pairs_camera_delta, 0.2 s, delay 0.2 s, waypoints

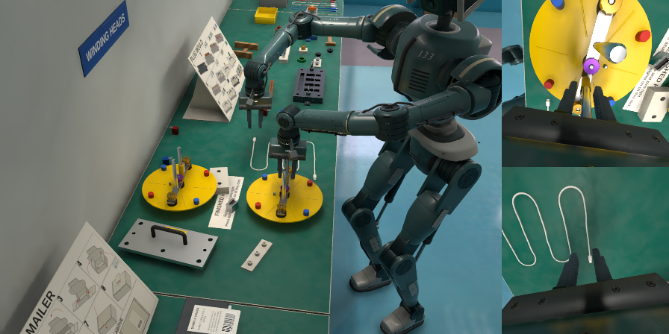R 14 -151 1897, 0 80 60, -100 2 -2, 26. L 113 22 1683, 0 80 60, -99 -8 10, 30. Base. Camera 1135, 0 -80 -60

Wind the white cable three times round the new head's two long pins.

R: position x=+1 y=-11 z=+71 rotation rx=+0.0 ry=+3.2 rz=+2.4 | L: position x=+1 y=+0 z=+0 rotation rx=-0.4 ry=-0.3 rz=-0.4 | base forward=+0 left=+0 turn_left=+0.0
